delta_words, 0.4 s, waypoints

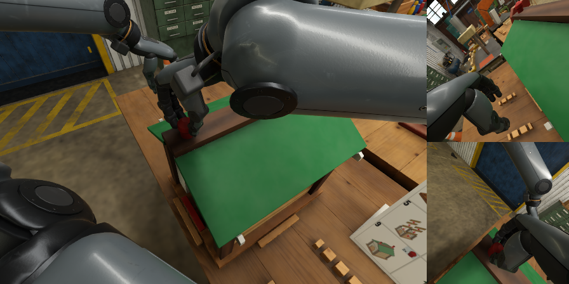R -48 240 252, -1 100 -1, -73 0 68, 21, tips 15 29 123, 25 65 125, 6 67 125, -14 58 121. L -128 316 486, 0 100 0, -80 0 -59, 46, tips 17 -16 124, 26 -78 125, 6 -78 125, -15 -78 121. Base. Head 29 49. Camera 630, 0 75 66, 100 0 0

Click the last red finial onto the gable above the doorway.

R near 1 tipaway 0 open 6t500498500i500503500m500504500r500503500 L right 0 open 1t500499500i500500500m500500500r500500500 B500500500
